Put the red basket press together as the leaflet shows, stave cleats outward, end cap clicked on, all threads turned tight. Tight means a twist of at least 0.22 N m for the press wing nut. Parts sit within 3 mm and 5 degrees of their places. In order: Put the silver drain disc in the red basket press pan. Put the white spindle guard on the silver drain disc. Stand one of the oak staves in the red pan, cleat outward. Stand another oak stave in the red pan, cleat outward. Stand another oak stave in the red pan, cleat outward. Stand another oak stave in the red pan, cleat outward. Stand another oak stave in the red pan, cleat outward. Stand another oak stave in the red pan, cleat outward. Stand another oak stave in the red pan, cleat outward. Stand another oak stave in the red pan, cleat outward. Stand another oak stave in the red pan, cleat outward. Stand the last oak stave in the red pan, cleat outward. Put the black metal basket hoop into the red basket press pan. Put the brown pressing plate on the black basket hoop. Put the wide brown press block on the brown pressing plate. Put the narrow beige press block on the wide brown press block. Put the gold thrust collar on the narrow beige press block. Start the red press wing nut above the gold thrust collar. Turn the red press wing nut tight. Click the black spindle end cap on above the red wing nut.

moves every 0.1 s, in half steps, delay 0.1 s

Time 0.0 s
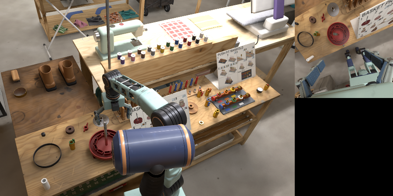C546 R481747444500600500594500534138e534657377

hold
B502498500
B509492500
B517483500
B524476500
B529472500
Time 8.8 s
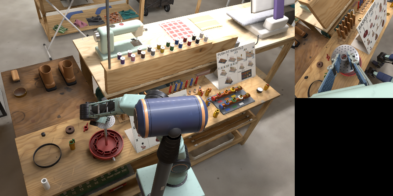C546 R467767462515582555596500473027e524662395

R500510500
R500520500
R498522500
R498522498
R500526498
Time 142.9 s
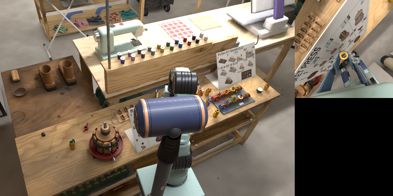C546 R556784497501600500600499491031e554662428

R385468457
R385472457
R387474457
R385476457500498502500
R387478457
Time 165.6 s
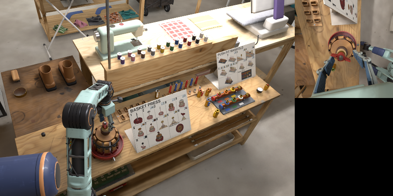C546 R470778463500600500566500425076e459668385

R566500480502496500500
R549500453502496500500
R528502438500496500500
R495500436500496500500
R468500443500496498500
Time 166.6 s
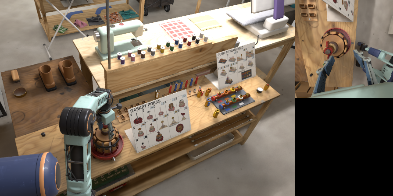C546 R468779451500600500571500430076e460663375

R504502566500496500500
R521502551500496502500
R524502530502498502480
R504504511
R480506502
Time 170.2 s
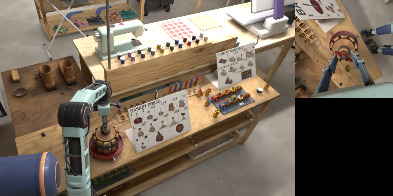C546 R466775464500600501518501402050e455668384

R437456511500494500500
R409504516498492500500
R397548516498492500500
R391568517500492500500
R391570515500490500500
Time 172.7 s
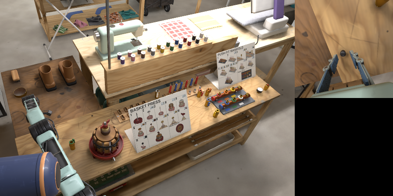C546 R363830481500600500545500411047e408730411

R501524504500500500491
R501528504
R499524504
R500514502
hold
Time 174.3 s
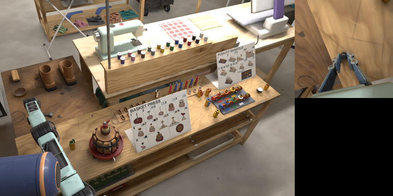C546 R363837481500600500545500411023e408736412

R542416495500498500500
R569414490
R583410487e550386485
R587410485
R587412485498498498500
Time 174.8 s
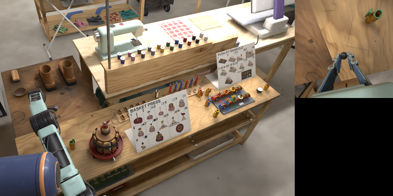C546 R377815479499600501546501411023e415709408

R587414485
R589416486
R593418486
R595424485498498498500
R599428485
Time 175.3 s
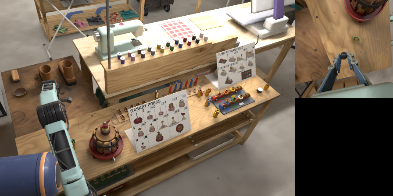C546 R401792475499600501547501412023e430686400

R603434484
R607440483498498500500
R611450482
R613458482
R617464481498498498500
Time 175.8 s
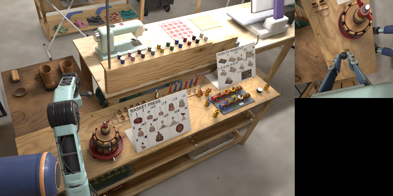C546 R430775470499600501549501413023e445672389

R617470481
R608476481
R591480484500498500500
R569494490
R548506494
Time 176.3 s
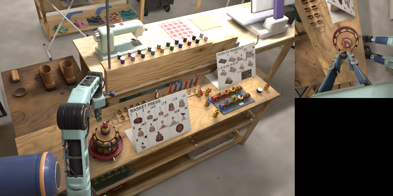C546 R461767465498600501551501414023e457666382

R524508496
R506502499500500498500
R500500500
hold
hold
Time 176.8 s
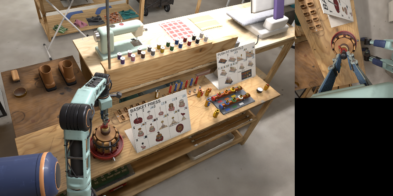C546 R466768464499600500551501414023e458667382

R498508500
R498516500
R500520500
R500518500
R500516500
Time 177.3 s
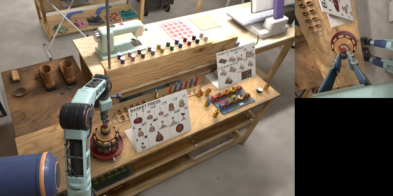C546 R466771464499600500551500414023e457667383

R500516500
R500514500
R498512500
hold
R498510500
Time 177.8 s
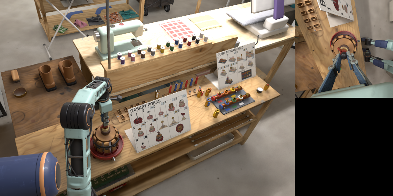C546 R466774464500600501550501414023e457668385

hold
hold
R498504500
R498498500
R498496500
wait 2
R500500500
hold
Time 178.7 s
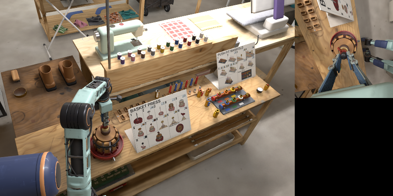C546 R466774464500600500550501414023e457668384

hold
hold
R500500500500500500517
hold
hold
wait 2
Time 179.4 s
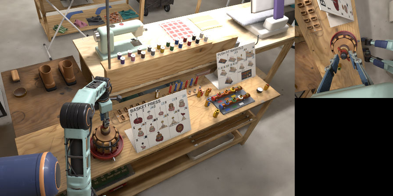C546 R466774464500600500550501414040e457668384

hold
R498472500500500500516
R498444498500500500536
R498430490
R501430482500500500540
R501434469
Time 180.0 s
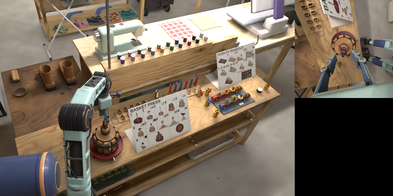C546 R466764463500600501551501414064e458665380

R499440462498500500522
R500452464
R499466474
R500482486
hold
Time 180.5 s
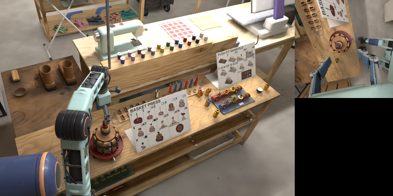C546 R466749455499600501551501414100e459661369

hold
hold
R500500500
hold
hold
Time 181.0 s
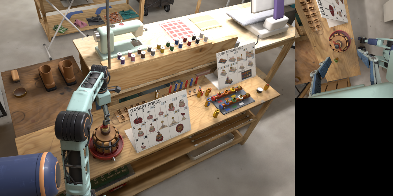C546 R466748454499600500551500414100e459660369

hold
hold
hold
hold
hold
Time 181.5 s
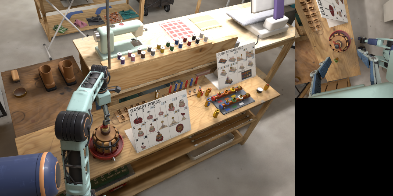C546 R466748454499600500551500414100e459660369

done
